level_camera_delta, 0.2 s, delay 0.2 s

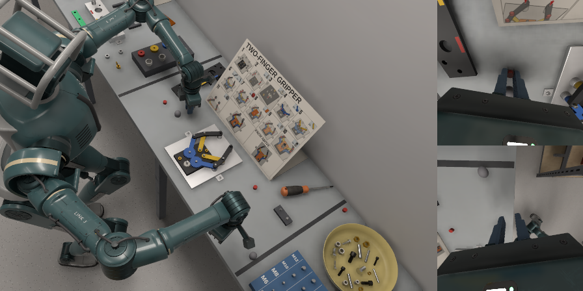R 156 1090 383, 0 100 0, -67 0 -74, 22. L 37 1179 908, 0 100 0, 32 0 -95, 14. Base. Camera 1995, 11 84 53, 99 -13 0

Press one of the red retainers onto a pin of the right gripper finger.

R500500500 L504456489500500500486 B500500500
